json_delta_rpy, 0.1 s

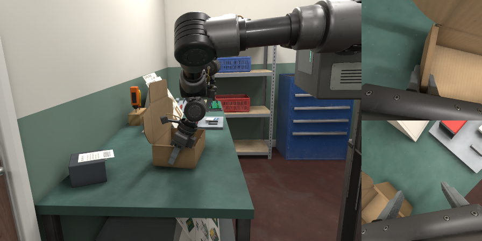R 528 -237 140, 27 -8 -96, -53 -84 -8, 85. L 574 118 32, 43 0 -90, -1 -100 -1, 9. Base. Camera 329 951 396, 24 -94 -24, -97 -23 -4

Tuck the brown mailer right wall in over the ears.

{"right": {"position": {"x": 5.3, "y": -17.3, "z": 1.3}, "rotation": {"roll": 0.8, "pitch": 1.0, "yaw": -3.7}}, "left": {"grip": 0.27}}
